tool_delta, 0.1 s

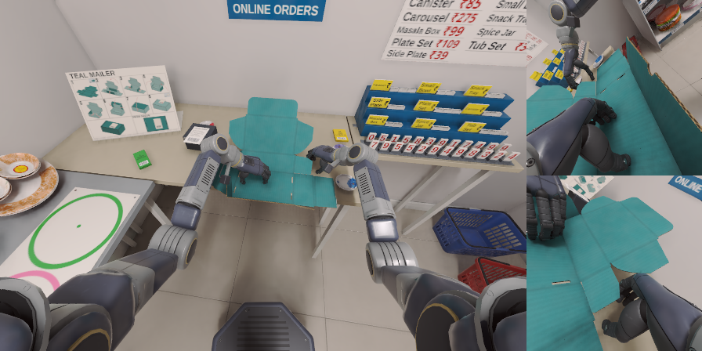R 213 594 548, -10 98 17, -52 -20 83, 40, tips 15 20 124, 20 74 125, 4 76 125, -12 75 122, -28 78 109. L -35 603 475, 0 99 15, -100 1 -7, 68, tips 16 -4 124, 21 -87 125, 4 -87 125, -13 -89 121, -28 -91 109. Base. Head 0 50. Camera 1470, 0 77 64, 100 0 0

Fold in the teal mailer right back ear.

R510493492488500500490t500510498i500495499m500498500r500498500l500497500 L503502516499501500497t500497500i500499500m500501500r500501500l500499500 B500500500
